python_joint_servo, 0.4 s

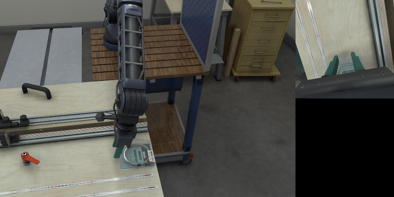R joints -92 51 -7 68 -11 61 92, 234 824 68, 26 0 -97, 0 -100 0, 39. Camera 258 1503 888, -14 -74 -65, -99 16 3
arm.servo_j([-1.597, 0.890, -0.123, 1.190, -0.188, 1.061, 1.611])
arm.gripper.move(0.039)

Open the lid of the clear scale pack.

arm.servo_j([-1.877, 0.925, -0.381, 1.168, -0.500, 1.188, 1.847])
arm.gripper.move(0.036)
